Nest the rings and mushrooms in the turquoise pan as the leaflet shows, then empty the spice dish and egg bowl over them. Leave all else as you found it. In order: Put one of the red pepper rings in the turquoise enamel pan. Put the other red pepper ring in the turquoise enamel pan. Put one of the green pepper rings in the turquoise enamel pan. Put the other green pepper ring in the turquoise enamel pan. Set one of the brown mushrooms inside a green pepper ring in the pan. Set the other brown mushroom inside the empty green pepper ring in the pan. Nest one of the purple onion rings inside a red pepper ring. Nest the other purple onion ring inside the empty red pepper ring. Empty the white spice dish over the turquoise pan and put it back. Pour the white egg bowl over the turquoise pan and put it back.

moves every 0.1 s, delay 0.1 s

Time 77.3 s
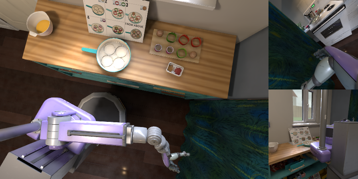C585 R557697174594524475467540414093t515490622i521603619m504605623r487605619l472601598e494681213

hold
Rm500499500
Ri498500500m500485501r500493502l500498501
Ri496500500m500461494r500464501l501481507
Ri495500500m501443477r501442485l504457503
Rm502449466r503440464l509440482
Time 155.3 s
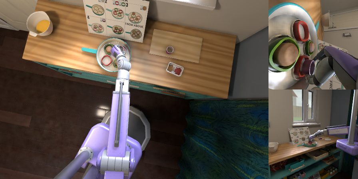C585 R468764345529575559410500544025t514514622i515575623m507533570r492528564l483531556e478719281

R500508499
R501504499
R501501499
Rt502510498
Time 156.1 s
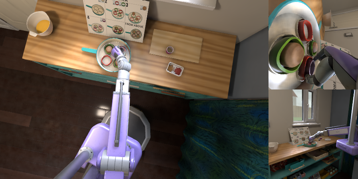C585 R468767345529575559410500544025t515514622i515575623m507533570r492528564l483531556e478721281

Rt499499500i500501500r499500500l499500500
R501497499r500500499l499500500
R501497499t499499500i500499500r500500499l501500500
R501495500t500499500i500501500l501500500
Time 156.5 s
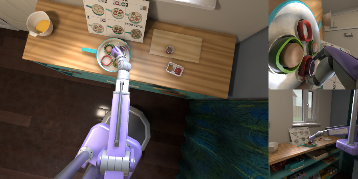C585 R468767345529575559410500544028t514512622i515577623m507533570r492528564l482531556e478721281

R503488500t500495500i500504500m500500501r500500501l501500501
R509481499501501500500t500492499i500511499m500500503r500500503l500500506
R522477499501503500500t501491499i500511499m500501511r499502507l500501510
R535477500500504500500m499503513r499501507l500500507
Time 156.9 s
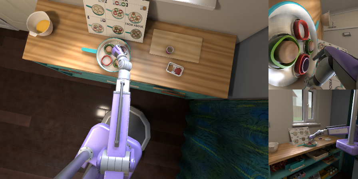C585 R470761345530575559411500545038t514506622i515584623m507533572r492528567l483531559e479717280

R545481500500505500500t501499500m499502511l500500506
R552487500500506500500t500502500m499503507r500501503l500500505
R554492500500506500500m500501503r500501503
R556496500500506500500t500503500m500501502r500501503
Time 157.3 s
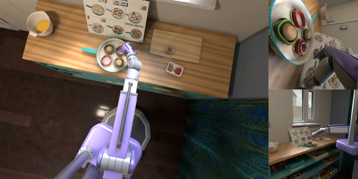C585 R489755345534575557414500551044t515504622i515589622m506535585r492530575l482531567e491711280

R555498500500506499500i500499500r500501502l500501502
R555499501501507499500l500501502
R555499501501507499500l500501502
R555499500500506500500l500501502
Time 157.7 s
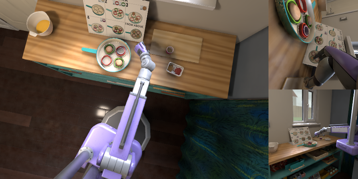C585 R512754346539575554419499559041t515506622i515588622m506536586r492531578l482532569e507711281

R555499500500506500500
R556499500500507499500
R556500500500507499500
R555501500500506499500
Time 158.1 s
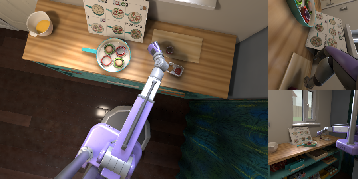C585 R536754346543575550424500565041t515506622i515588622m506536586r492531578l482532570e524711282

R550503500500506500500
R545505500500506500500
R533506500
R520507499501502499500
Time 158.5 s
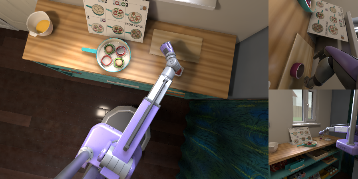C585 R556756346547575547430499571041t515506622i515588622m506536586r492531578l482532570e539712284

R509504499
R503501499500501499500
hold
hold
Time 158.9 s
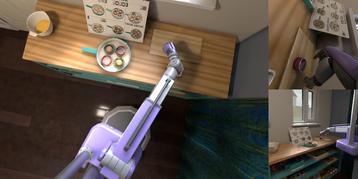C585 R560758347548574546431500572041t515506622i515588622m506536586r492531578l482532570e543714284

hold
hold
hold
R499499498
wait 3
